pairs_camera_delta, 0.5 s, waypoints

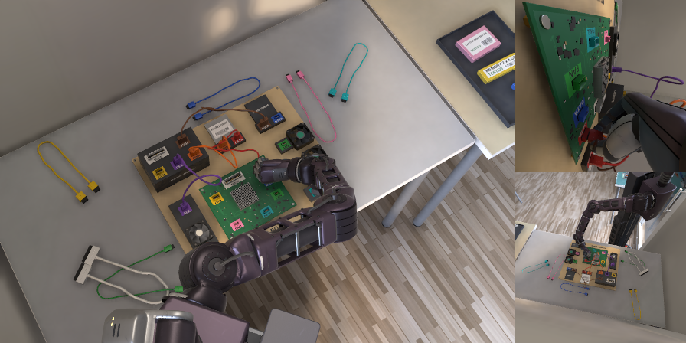R 7 -16 1690, -43 -37 82, -88 39 -28, 3, tips 8 28 104, 13 49 106, 5 38 54, -9 36 47, -19 35 43. Base. Camera 1583, 3 -40 -92

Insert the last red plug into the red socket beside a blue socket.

position x=+0 y=-3 z=-4 rotation rx=-0.1 ry=+0.5 rz=-0.5 grip=+8 thumb thumb_x=+1 thumb_y=-7 thumb_z=+0 index index_x=-1 index_y=+8 index_z=+0 middle middle_x=+0 middle_y=+0 middle_z=+0 ring ring_x=+0 ring_y=+0 ring_z=+0 little little_x=+0 little_y=-1 little_z=+0 | base forward=+0 left=+0 turn_left=+0.0
